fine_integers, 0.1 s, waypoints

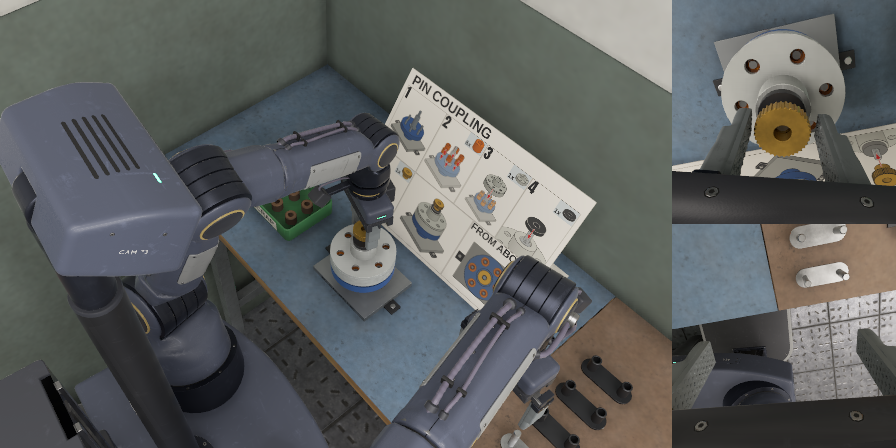R 351 -231 276, 0 0 -100, 0 -100 0, 110. L 411 138 153, 0 0 -100, 21 98 0, 48. Base. Camera -32 -420 1133, 34 49 -80, 82 -57 0
35127,-23060,27621,-31414,1,37,11000,41121,13792,15333,-3311,-31228,-12,4835,0,0,0

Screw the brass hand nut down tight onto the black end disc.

35123,-23023,27643,-31415,0,18,11000,41072,13808,15319,-2774,-31259,-18,4835,52,-6,-13
